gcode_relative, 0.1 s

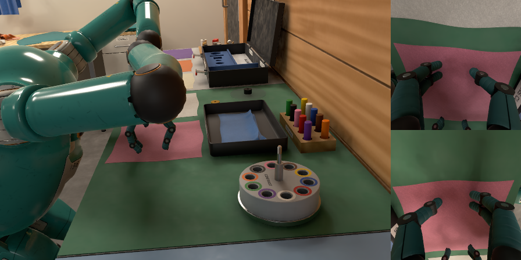R 352 -80 31, -2 1 -100, -99 11 2, 51, tips 0 -35 145, 12 33 147, -12 33 146. L 369 98 29, -1 0 -100, 99 -10 -1, 51, tips 0 35 145, 12 -34 147, -12 -34 147. Base. Camera 395 -927 433, 8 91 -40, 99 -12 -7

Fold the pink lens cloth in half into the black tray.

T1 G91 G1 X0.0 Y-0.1 Z-3.2 A0.0 B0.0 C0.0 S51.9
T2 G91 G1 X0.9 Y0.0 Z-2.1 A0.0 B0.0 C0.0 S51.5
